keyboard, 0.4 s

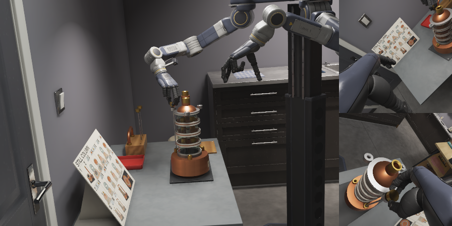R -19 419 1863, 0 100 0, 54 0 -84, 19, tips 13 30 124, 25 64 125, 6 64 125, -10 40 58, -22 41 53. L 239 261 1466, 0 100 0, 96 0 -28, 96, tips 15 12 123, 24 -106 124, 6 -106 125, -10 -41 66, -21 -39 60. Base. Camera 753, -2 24 97, 100 8 0

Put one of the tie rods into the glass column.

R> d1 e44 x15 thumb 0 -6 4 index 0 2 1 middle 0 3 1 ring 0 1 -2 little 0 1 -1
